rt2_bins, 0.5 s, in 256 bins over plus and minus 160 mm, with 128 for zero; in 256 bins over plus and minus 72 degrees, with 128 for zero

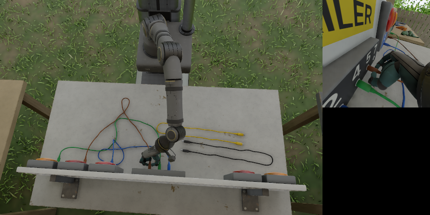R 686 17 60, 56 0 -83, 0 -100 0, 5, tips 15 26 90, 15 49 92, 5 38 53. Base. Camera 788 113 1120, -33 -6 -94, -7 100 -4

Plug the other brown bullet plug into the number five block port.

0 128 128 128 128 128 128 188 127 118 129 127 136 128 128 127 135 128 128 128
